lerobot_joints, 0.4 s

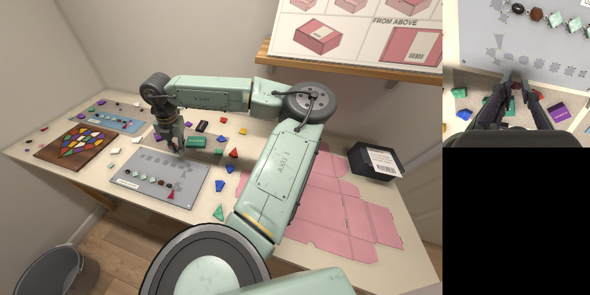R joints 51 107 -84 117 -72 87 84, 646 73 842, 1 0 -100, 29 96 0, 19. Torso joints 564. Base. Head -11 49. Camera 233 -16 1292, 65 -13 -75, -20 -98 0
{"j1.pos": 50.9, "j2.pos": 107.3, "j3.pos": -84.0, "j4.pos": 117.0, "j5.pos": -72.5, "j6.pos": 87.3, "j7.pos": 83.6, "grip.pos": 16, "t1.pos": 564.4, "forward.pos": 0.0, "left.pos": 0.0, "turn_left.pos": 0.0, "pan.pos": -11.3, "tilt.pos": 48.5}

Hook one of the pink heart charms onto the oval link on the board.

{"j1.pos": 54.7, "j2.pos": 104.3, "j3.pos": -78.7, "j4.pos": 128.6, "j5.pos": -71.9, "j6.pos": 90.0, "j7.pos": 56.4, "grip.pos": 14, "t1.pos": 564.4, "forward.pos": 0.0, "left.pos": 0.0, "turn_left.pos": 0.0, "pan.pos": -11.3, "tilt.pos": 48.5}
